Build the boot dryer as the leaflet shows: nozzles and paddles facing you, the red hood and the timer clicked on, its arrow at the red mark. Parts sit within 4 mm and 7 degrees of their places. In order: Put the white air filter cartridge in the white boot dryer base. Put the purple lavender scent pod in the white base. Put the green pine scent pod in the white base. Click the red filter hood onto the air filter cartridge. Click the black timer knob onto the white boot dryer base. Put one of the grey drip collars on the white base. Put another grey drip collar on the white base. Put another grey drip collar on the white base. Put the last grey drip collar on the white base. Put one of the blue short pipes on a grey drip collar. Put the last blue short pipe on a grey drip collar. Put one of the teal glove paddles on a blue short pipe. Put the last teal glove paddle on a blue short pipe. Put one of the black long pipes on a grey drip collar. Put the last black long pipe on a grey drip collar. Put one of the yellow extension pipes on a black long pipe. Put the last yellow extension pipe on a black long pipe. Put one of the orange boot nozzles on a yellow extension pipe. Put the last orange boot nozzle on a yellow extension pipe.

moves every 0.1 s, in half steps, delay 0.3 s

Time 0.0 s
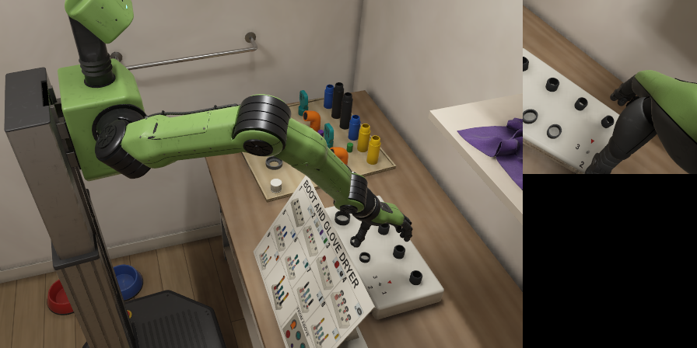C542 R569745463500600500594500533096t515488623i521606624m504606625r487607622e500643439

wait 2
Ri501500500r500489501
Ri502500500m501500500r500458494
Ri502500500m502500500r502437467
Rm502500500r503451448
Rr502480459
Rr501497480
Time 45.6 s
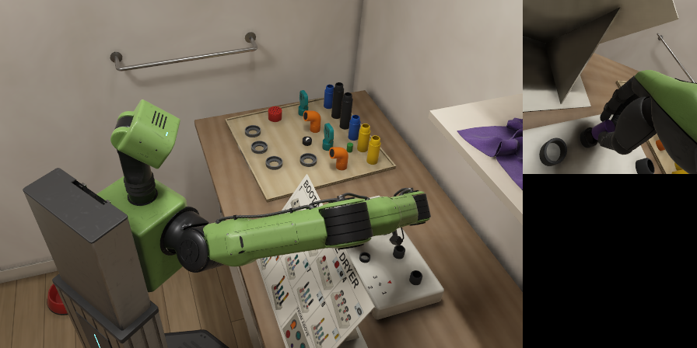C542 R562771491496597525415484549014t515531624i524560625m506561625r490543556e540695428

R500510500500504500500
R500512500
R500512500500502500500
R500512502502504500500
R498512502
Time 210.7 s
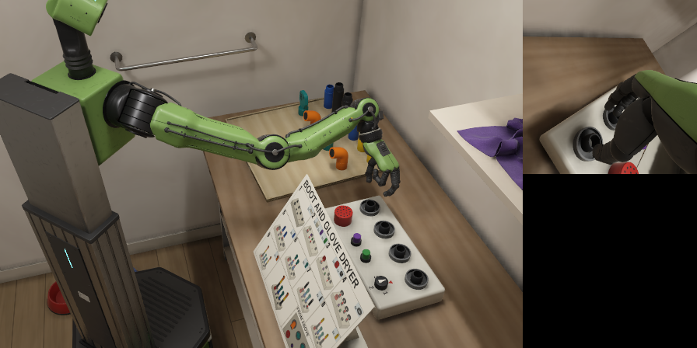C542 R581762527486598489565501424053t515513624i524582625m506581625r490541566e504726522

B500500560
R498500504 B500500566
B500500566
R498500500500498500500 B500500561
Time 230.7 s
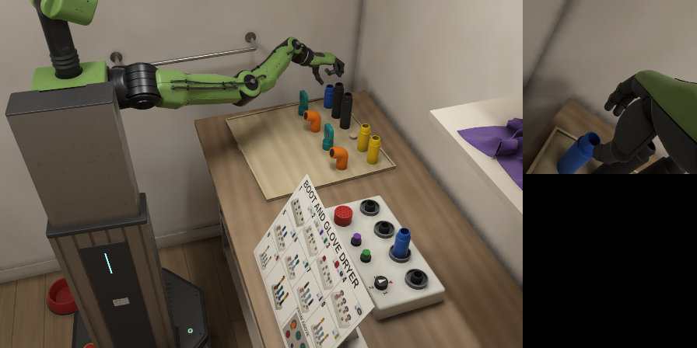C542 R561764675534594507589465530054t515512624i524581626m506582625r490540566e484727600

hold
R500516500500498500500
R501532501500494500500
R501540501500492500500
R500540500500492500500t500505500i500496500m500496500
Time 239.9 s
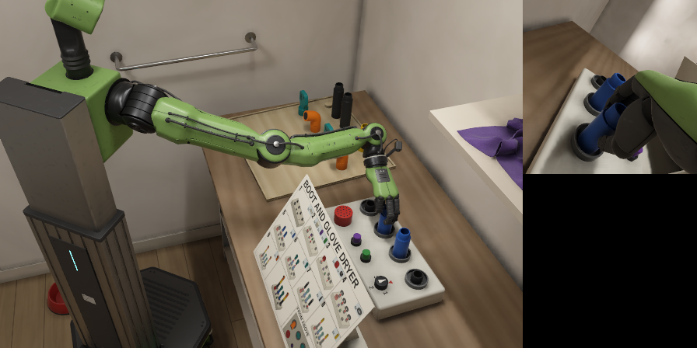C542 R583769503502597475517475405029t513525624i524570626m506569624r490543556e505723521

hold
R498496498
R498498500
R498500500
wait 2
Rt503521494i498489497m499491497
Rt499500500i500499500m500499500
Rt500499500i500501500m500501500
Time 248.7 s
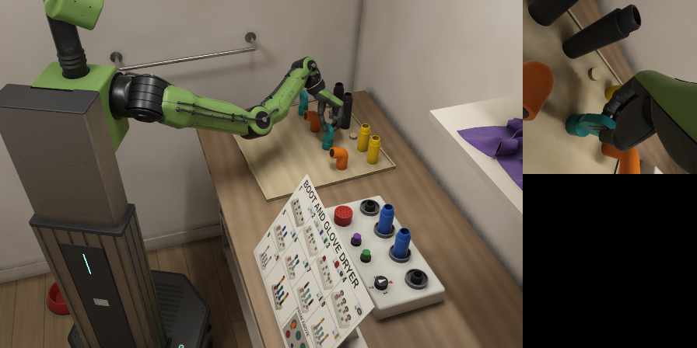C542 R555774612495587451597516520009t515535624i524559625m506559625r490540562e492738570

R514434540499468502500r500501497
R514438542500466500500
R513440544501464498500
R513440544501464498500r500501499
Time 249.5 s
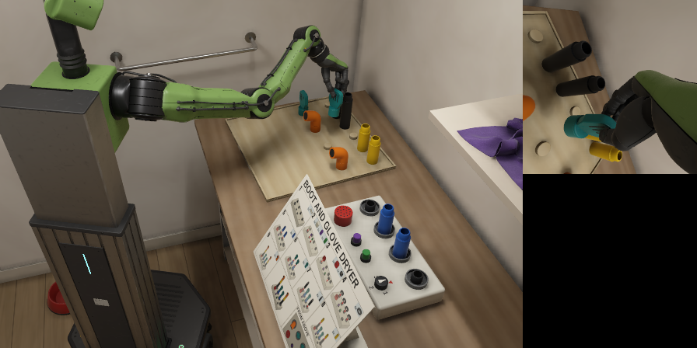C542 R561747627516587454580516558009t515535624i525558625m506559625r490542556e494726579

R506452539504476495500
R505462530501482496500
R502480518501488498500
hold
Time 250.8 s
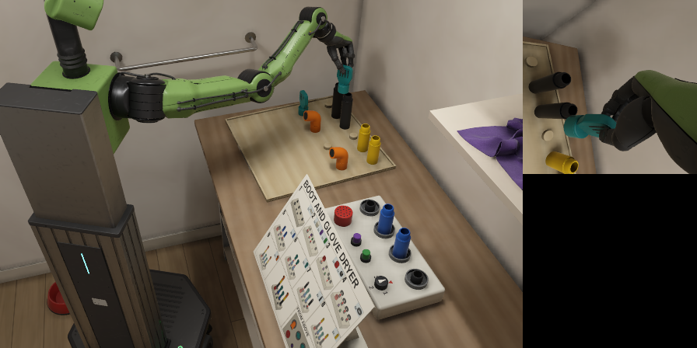C542 R569732633531587462563512577009t515535624i525558625m506559625r490542556e494715585

R500498498 B500500433
B500500428
B500500425
Ri497486494r500501500 B500500423
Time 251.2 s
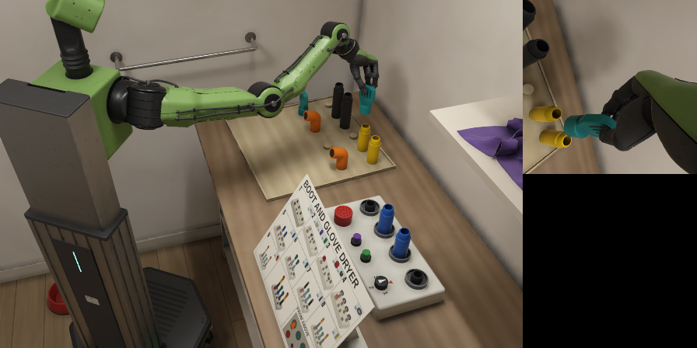C542 R583732600524587457575512566009t515535624i525558625m506559625r490542556e501715567

R498498498500502500500 B500500421
B500500423
B500500426
R498500502 B500500430
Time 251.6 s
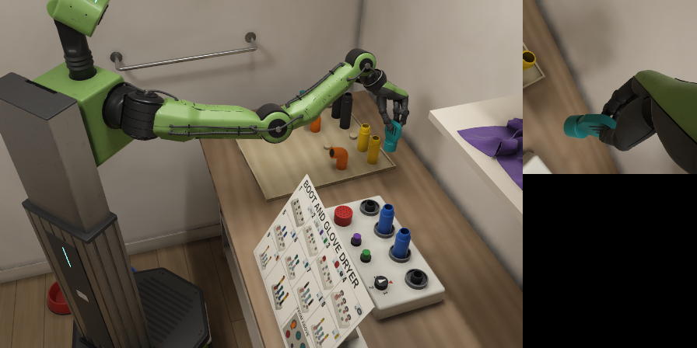C542 R594732550513587453588512546009t515535624i525558625m506559625r490543556e506715538

B500500436
B500500444
B500500453
R500498504 B500500462
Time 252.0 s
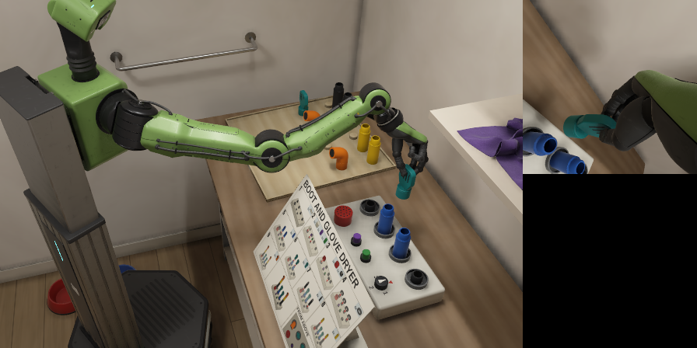C542 R593732502502587451596512525009t515535624i525558625m506559625r490543556e504715509

B500500472
R500500504 B500500483
R501500506499498498500
hold
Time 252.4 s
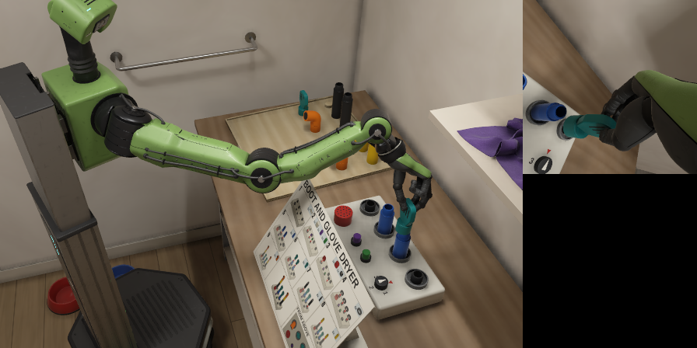C542 R587732474496587451599512512009t515535624i525558625m506559625r490543556e500715491

hold
hold
hold
R507494519501494497500
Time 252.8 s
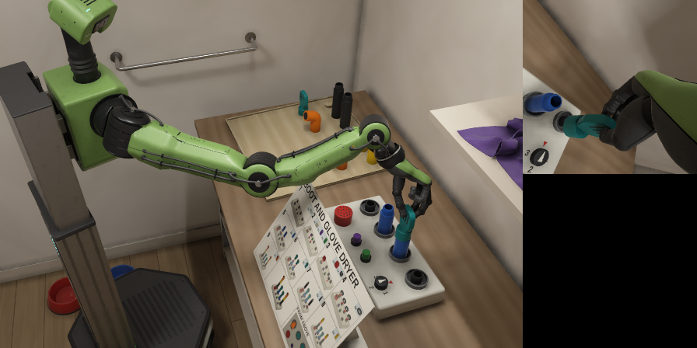C542 R586732470496587451599511511009t515535624i525558625m506559625r490543556e498715487

R515490540500488496500
R515498550501488497500
R513514545502490499500
R509524529
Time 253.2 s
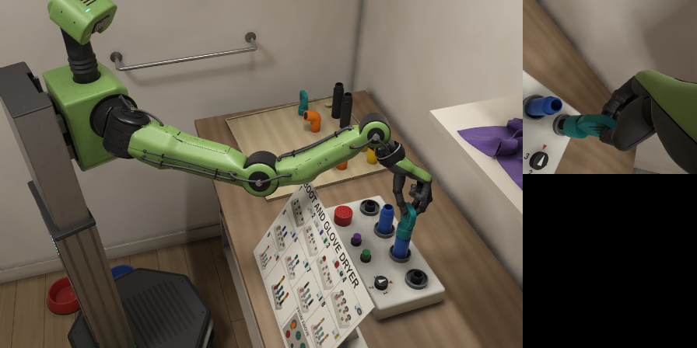C542 R587731473498587451599510514009t515535624i525558625m506559625r490543556e498715488

R505528515
R501518506
hold
hold
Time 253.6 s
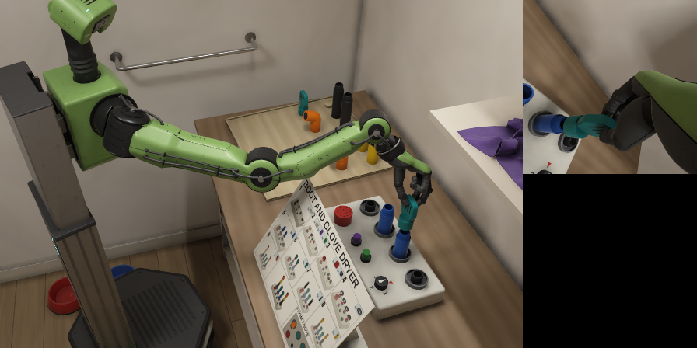C542 R590735481502588452598509520009t515535624i525558625m506559625r490543556e499716493

R500498500
hold
R502502499499500498500
R501508497501502497500
R501512497501502497500
R501512497499502498500
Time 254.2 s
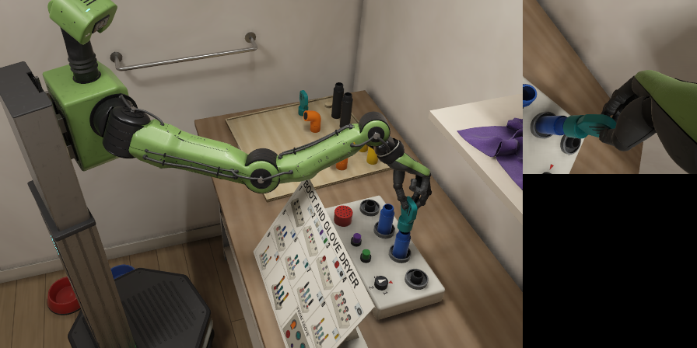C542 R590736482502588452598509520009t515535624i525558625m506559625r490543556e499717493

R500512500
R500512500t504522492i496486495m500489495
R499516503
R499522503
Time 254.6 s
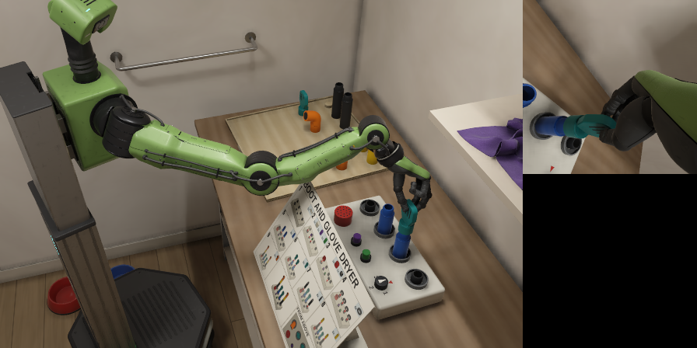C542 R590738481502587452598507518009t515535624i525558625m506559625r490543556e498719492

R498526501500502500500
R500526500
R500526500
R498528501
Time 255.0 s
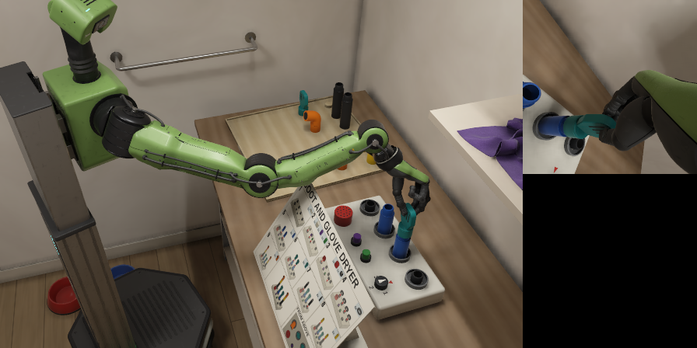C542 R590742481502587451598508518009t515535624i523558626m507559625r490543556e498721492

R498532501499500503500
R502532499
R504512498t505524491m499491497
R499488498
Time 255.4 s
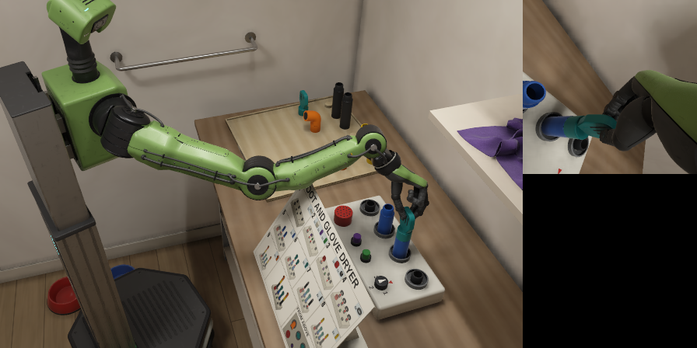C542 R590745481503587451598506517008t514534624i523558625m507558624r490543556e497723492

R499480498
R500482500
R498492501500500500500
hold
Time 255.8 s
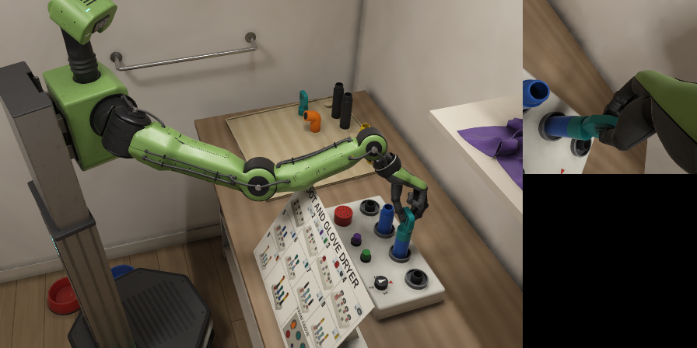C542 R590747481501587451598508517008t515534625i523557625m507557624r490543556e497723492

hold
R498522505495494498500t505532486i498484493m499489494
R497542508489490496500t505533485i498483493m499488494
R498542505t505533484i497483492
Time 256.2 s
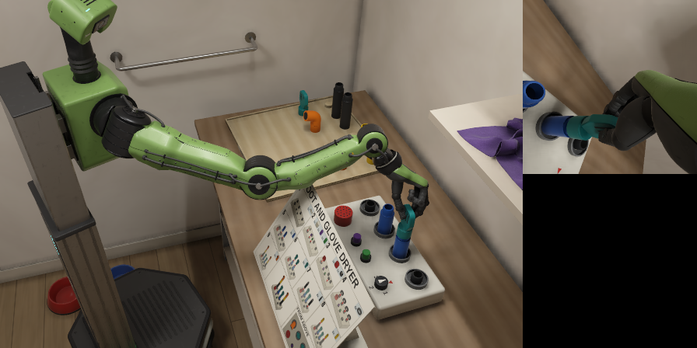C542 R590745481502587451598507517008t515534625i523557625m507557625r490543556e497722492

R499542503
R503542501t505533484i497484493m498487493
R504536498
R504514498
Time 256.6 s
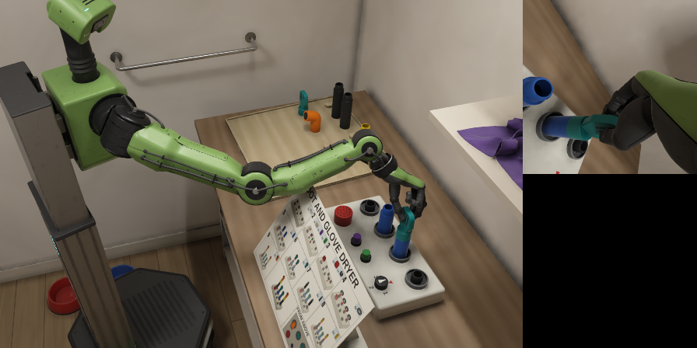C542 R590748482507585447598505521008t514534624i523557625m507557624r490543556e495727491

R504496498
R504492498
hold
hold
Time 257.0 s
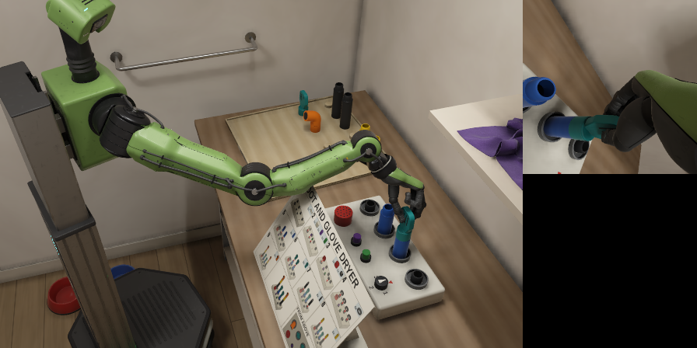C542 R590749482507585447598505521008t512535624i522557625m507558624r490543556e495727491

hold
hold
hold
hold
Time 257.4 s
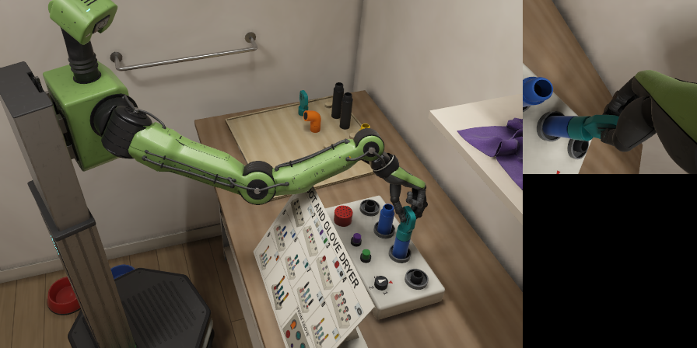C542 R590748482505585448598507521008t513535624i522557625m507558624r490543556e496726492

hold
hold
R497502499497500495500
R497504499497500490500
R497504499t505532485
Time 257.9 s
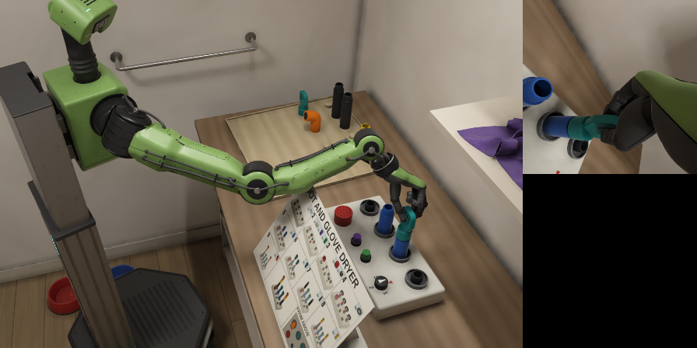C542 R590748482505585448598507521008t513535624i522557625m507558624r490543556e496726492

R498500501
hold
hold
Rt504525490i499488495m498490495
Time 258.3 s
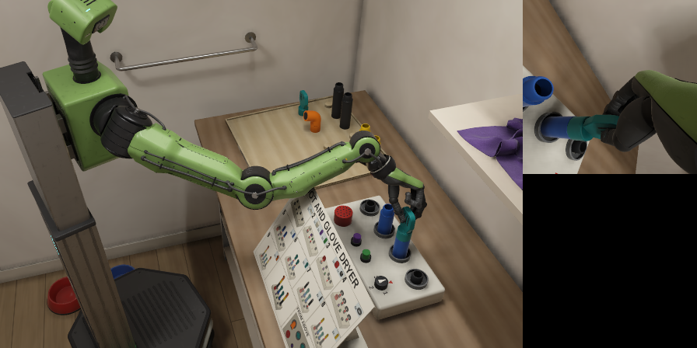C542 R590748482509584447598503521008t512535624i522557625m507558624r490543556e494729490

Rt501509498i500496499m499496499
Rt500499500i500501500m500501500
Rt500498500i499502500m501502500
Rt500498500i499503500m501503500
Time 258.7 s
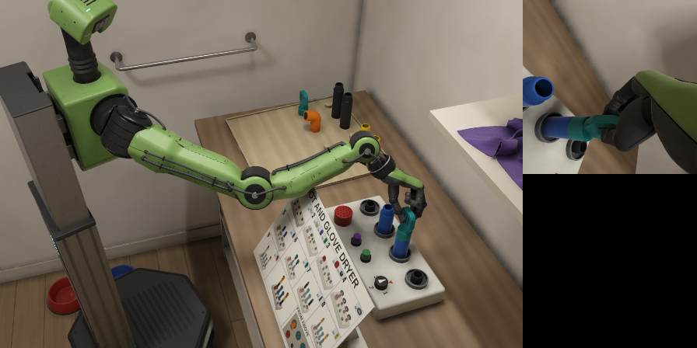C542 R590748482509584447598503521008t512535624i523557625m506558624r490543556e494729490

Rt500497500i499504500m501504500
Rt502494500i500507500m500506500r500498504
Rt503495500i501506500r500497506
R500500500t502498500m499503501r500498507
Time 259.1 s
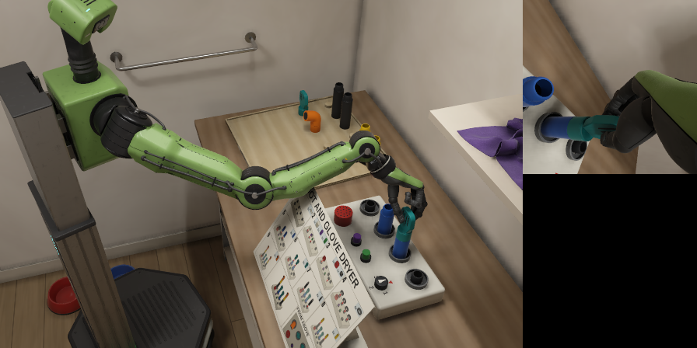C542 R590748482509584447598503521014t512531624i522560625m507561625r490543556e494729490

Rt501500500i501501500r500499505
R500494500t501500500r500500504
R500470500
R499446498
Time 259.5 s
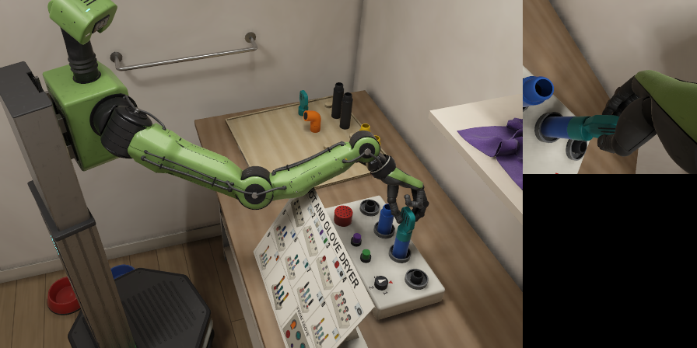C542 R590748482509584447598503521025t514527624i523567625m507567625r490540563e494729490

R498436496502500499500
R496442495505504497500t500497500i500503500m500502500
R489456486510514497500
R482468476515524499500t500498500
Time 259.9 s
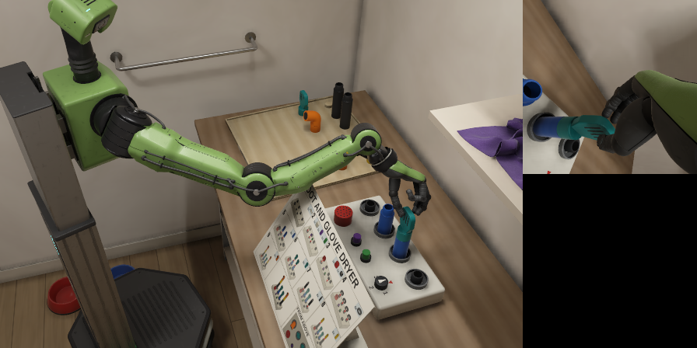C542 R590741482509584447598502521025t515527624i523567625m507567626r490540566e495726490

R475476467516528501500
R473482462512528503500
R472488465508524503500
R475492470506520504500
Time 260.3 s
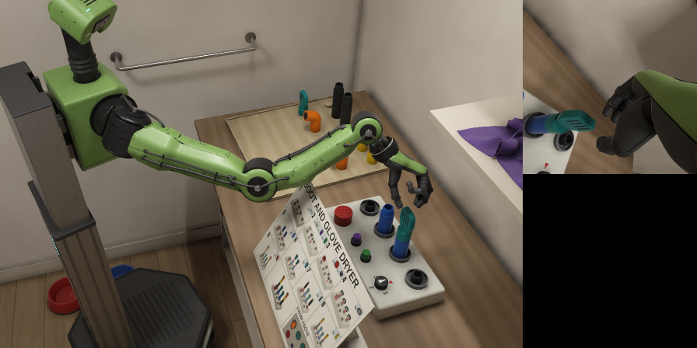C542 R587732478504588454600500508030t515524624i523570625m507569626r490540566e497721489

R485498483504512503500
R495498494
hold
hold
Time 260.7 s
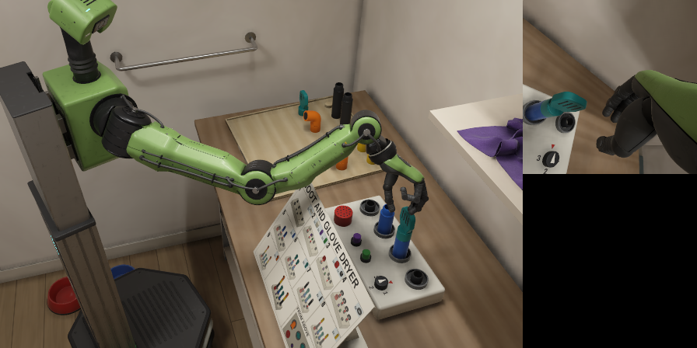C542 R581729471495591460600502492030t515524624i523570625m507569626r490540566e497719485

hold
B500500504
B500500512
B500500523
R500500504 B500500532
B500500540
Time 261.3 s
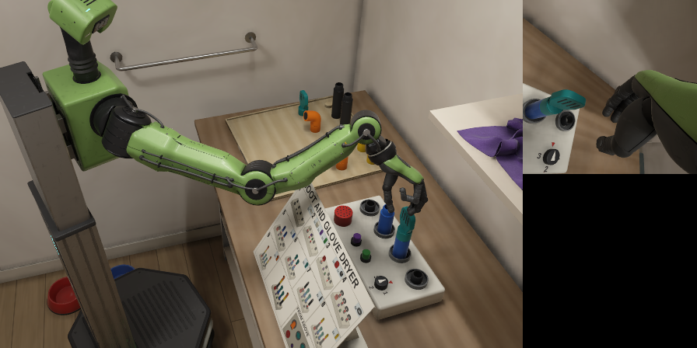C542 R581729471494591460600502491030t515524624i523570625m507569626r490540566e497719485

R500500504 B500500547
B500500554
B500500560
B500500566
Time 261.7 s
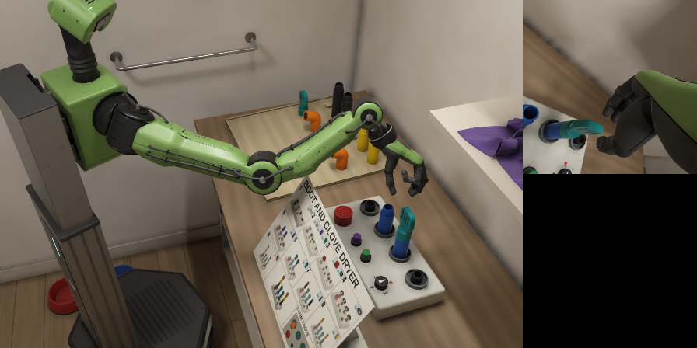C542 R586729490498591459600502501030t515524624i523570625m507569626r490540566e500719495

R498500502 B500500571
B500500575
B500500578
R500498502 B500500580
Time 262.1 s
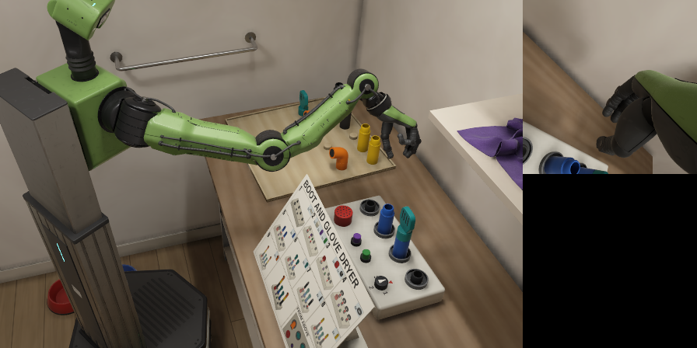C542 R590729528506591460598502519030t515524624i523570625m507569626r490540566e505719518

B500500581
B500500581
B500500579
B500500577
